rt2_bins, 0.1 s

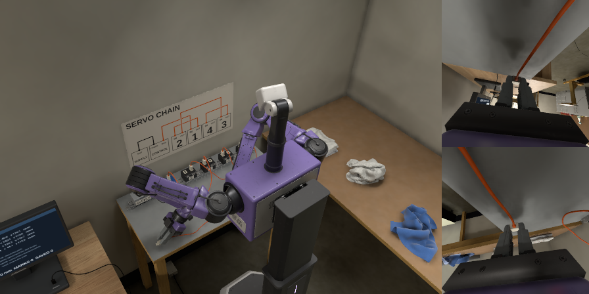R 281 -154 39, 2 -70 -72, 100 -3 6, 16. L 303 379 44, 5 70 -71, -100 4 -3, 16. Base. Camera -698 775 1550, 60 -43 -67, -58 -81 0

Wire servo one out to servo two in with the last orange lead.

0 133 130 133 138 118 130 255 133 122 134 118 123 128 255 128 128 128
